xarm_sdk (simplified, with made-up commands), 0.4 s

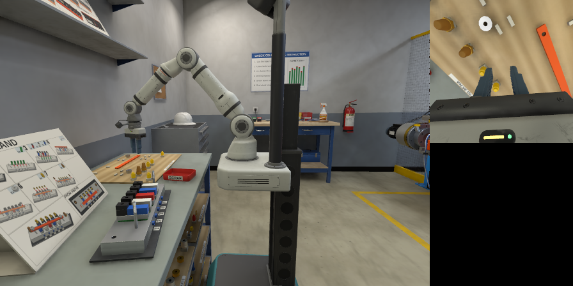R 609 -18 104, 0 1 -100, 90 -44 -1, 30. Base. Camera 89 1102 347, 9 -98 -18, -100 -9 -2
arm.set_servo_cartesian([608.9, -17.7, 103.9, -179.6, -0.2, 64.2])
arm.set_gripper_position(235)
base.move(0.0, 0.0, 0.0)

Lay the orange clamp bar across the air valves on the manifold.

arm.set_servo_cartesian([657.5, -109.3, 96.8, -180.0, -0.2, 75.9])
base.move(-0.1, 0.0, 0.0)
